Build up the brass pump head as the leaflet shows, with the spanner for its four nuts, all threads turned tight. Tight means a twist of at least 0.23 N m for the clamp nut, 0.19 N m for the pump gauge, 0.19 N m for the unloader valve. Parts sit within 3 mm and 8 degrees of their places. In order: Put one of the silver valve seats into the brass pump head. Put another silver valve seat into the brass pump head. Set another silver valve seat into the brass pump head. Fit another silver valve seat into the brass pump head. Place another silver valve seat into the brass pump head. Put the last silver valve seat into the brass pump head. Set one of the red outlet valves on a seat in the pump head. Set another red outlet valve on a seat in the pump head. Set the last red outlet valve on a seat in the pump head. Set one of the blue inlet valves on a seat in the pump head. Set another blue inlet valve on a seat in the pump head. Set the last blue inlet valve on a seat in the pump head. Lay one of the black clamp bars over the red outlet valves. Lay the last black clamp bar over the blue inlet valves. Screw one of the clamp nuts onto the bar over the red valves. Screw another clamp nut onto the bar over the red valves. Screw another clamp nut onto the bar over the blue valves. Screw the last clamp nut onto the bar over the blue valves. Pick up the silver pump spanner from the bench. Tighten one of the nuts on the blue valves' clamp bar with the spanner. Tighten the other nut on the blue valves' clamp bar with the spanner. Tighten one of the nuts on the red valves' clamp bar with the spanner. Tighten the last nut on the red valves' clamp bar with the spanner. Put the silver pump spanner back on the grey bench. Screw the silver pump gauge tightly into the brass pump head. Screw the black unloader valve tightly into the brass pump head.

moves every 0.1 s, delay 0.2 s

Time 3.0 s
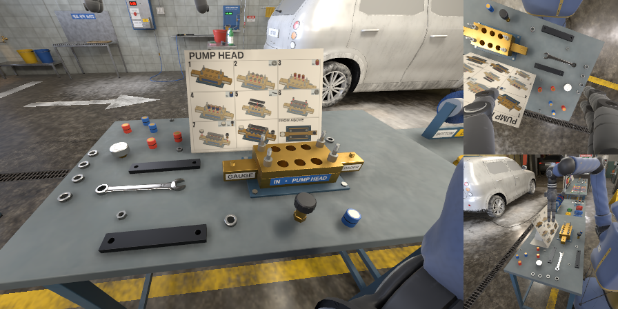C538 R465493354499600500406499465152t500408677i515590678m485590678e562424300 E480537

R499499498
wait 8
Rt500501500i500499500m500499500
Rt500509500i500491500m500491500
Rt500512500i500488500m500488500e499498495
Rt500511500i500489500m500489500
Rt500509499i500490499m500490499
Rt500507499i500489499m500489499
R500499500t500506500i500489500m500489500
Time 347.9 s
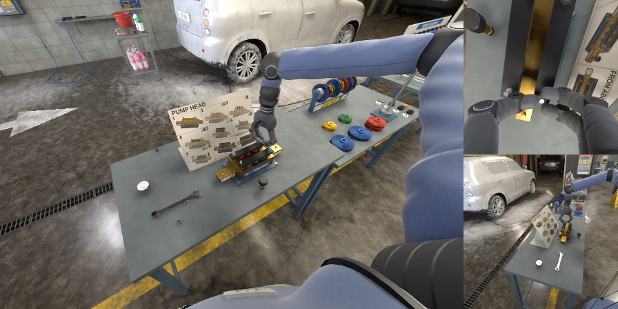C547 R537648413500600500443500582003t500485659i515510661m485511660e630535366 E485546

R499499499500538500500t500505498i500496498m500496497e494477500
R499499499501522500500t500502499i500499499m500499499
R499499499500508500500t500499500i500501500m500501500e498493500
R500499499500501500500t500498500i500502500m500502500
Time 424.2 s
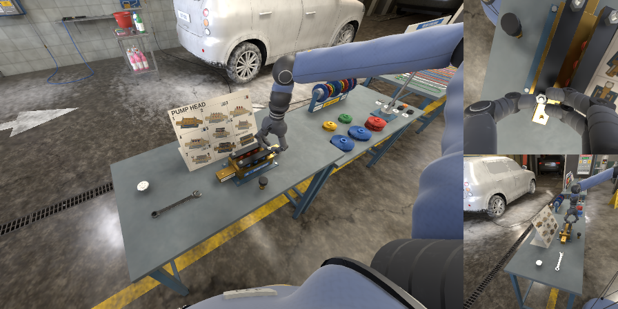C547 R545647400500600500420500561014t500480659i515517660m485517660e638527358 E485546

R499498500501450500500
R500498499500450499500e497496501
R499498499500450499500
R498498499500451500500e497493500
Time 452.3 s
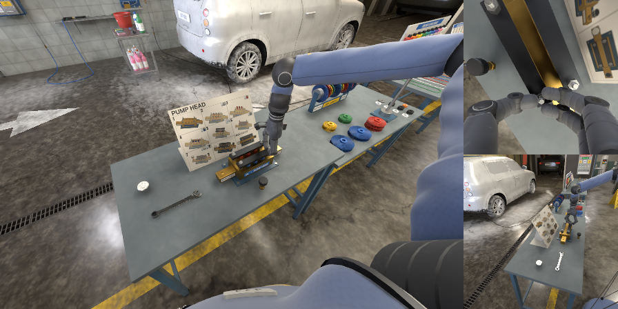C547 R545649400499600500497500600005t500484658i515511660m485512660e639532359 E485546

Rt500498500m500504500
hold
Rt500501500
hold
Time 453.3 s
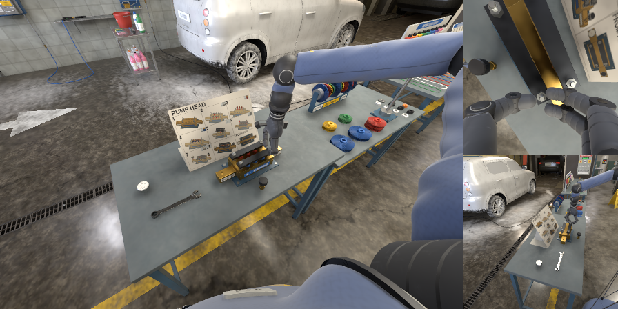C547 R544646400499600502496498600014t500481658i515518660m485517661e640532358 E485546

R471490484501471498500t500496500i500504499m500504499e480479510
R463493479501462498500t500492500i500507499m500508499e472486515
R458496476500456497500i500507500m500507500e467490519
R456498475499453497500e464490520
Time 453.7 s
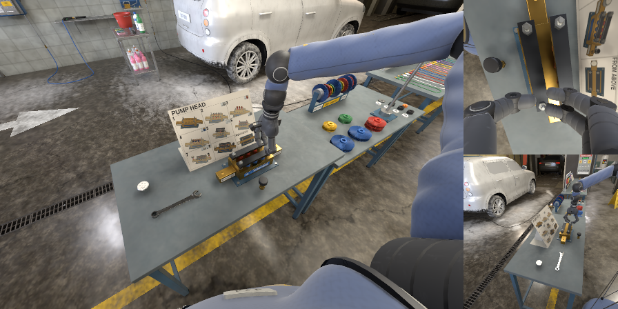C547 R535641395500600505464495593017t500480658i515519660m485519660e634522360 E485546

R455500474498453497500e462491520
R455501474498453498500e460494519
R455502474497453498500e458495519
R456503474497453498500e456495518
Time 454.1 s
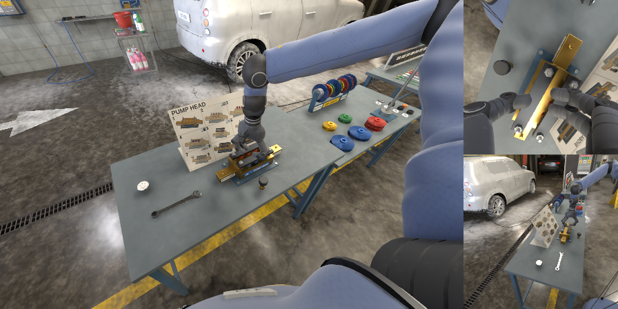C547 R517641385501600504414499551029t500473658i515525660m485525660e618517368 E485546

R455503474497453499500e455496516
R455503475497453500500e455498514
R455503475497453500500e454496512
R455503475497453500500
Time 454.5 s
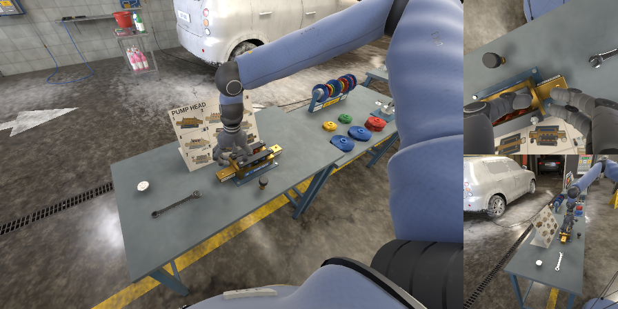C547 R499643375502600501401502485029t500473658i515525660m485525660e598514376 E485546

R456503474497452500500
R456503475497452500500e451499508
R456504475497453501500e450498505
R455505475497453502500e450499503
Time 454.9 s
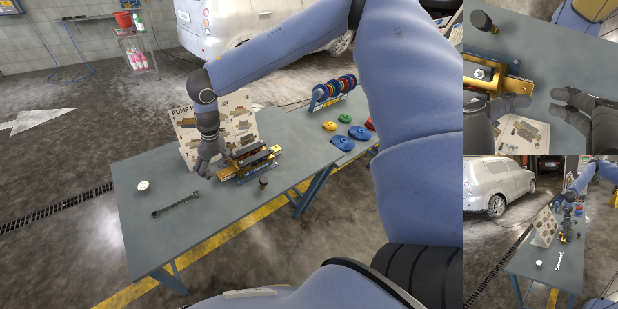C547 R481644364503600498433501425029t500473658i515525660m485525660e577512381 E485546

R455507474497453502500e450501502
R456508475497454502500e450502500
R458510476497456502500e452504499
R464511479497461502500e458506498
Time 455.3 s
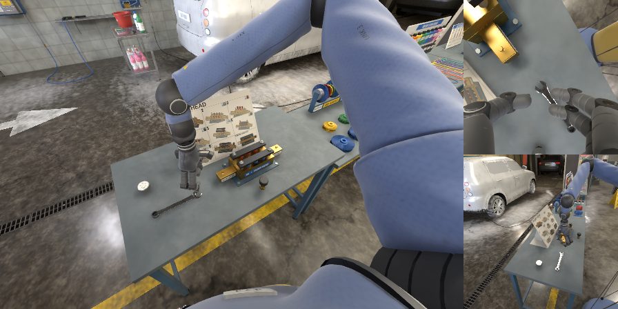C547 R463648354503600496495496400029t500473658i515525660m485525660e555511382 E485546

R471512483497469502500e466507498
R481513488498479502500
R488511493499488501500
R495507497500495501500
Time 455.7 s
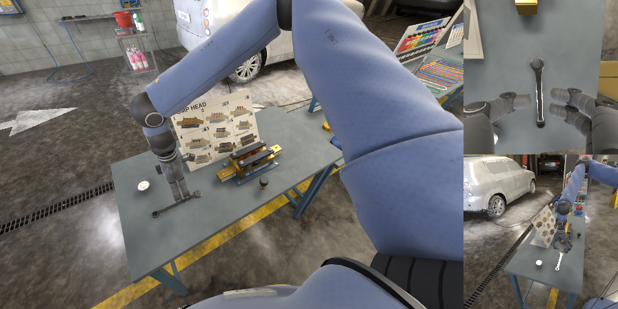C547 R449653347504600493545492411029t500473658i515525660m485525660e536512381 E485546

R498502498
hold
hold
hold
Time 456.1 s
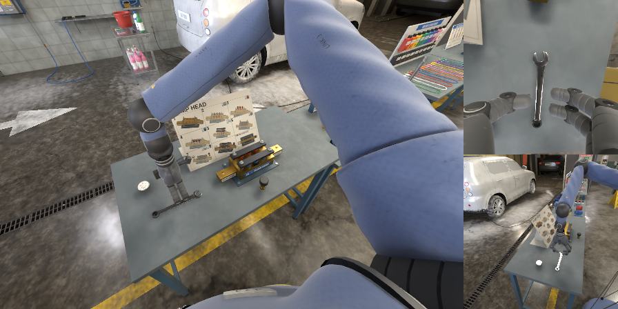C547 R447656346504600493552492415029t500473658i515525660m485525660e532514381 E485546

R500505499
R500512498
R500519498
R500523498
R500524498
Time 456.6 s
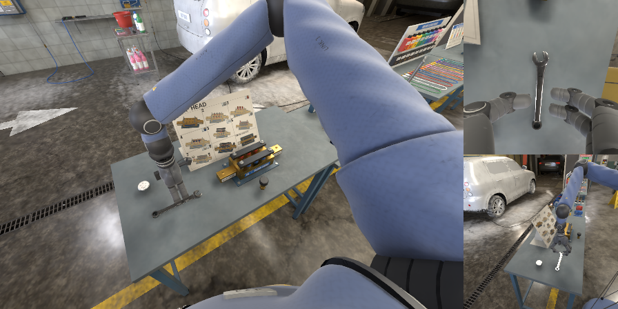C547 R447658346504600493551492415029t500473658i515525660m485525660e532516382 E485546

R500522498
R499519498e495512502
R499516498e494511501
R499511499
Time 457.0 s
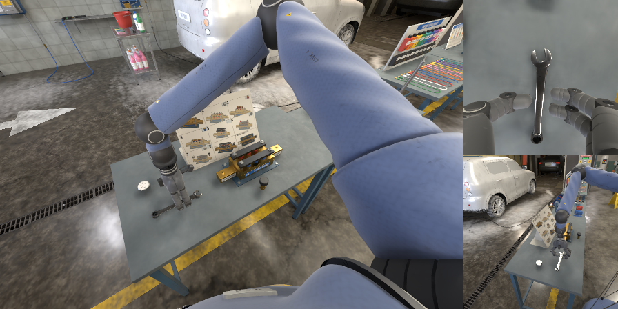C547 R447668345504600493551492415029t500473658i515525660m485525660e530524383 E485546

R500508499
R500504499
Rt500500501
hold
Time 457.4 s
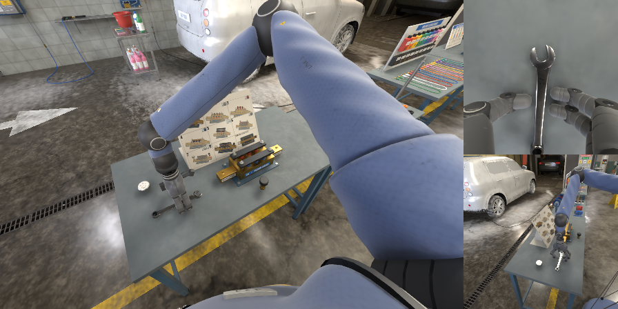C547 R447674345504600493551493415029t500474658i515525660m485525660e528527383 E485546

Rt500500502
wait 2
Rt500499502
R500500498t500503502i500496500m500496500
Rt500504501i500495500m500495500
Ri500495500m500495500
Rt500503500i500495500m500495500
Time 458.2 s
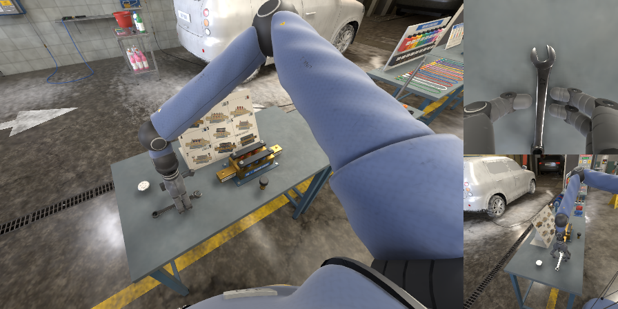C547 R447673346503600494551493415028t500474658i515525660m485524660e528527384 E485546

Rt500502500i500495500m500495500
Rt500502501i500495500m500495500
Rt500503501i500495500m500495500
R500500499t500503501i500495500m500495500
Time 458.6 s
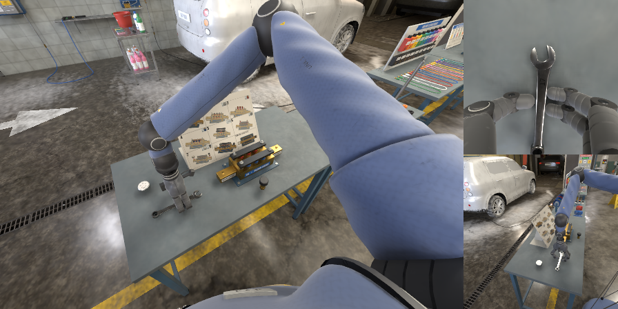C547 R447674345503600494551493415017t500479658i515518660m485518660e528527384 E485546

Rt500499500i500500499m500499499
Rt500502498i500498498m500498498
hold
R500499499t500503499i500497499m500497499
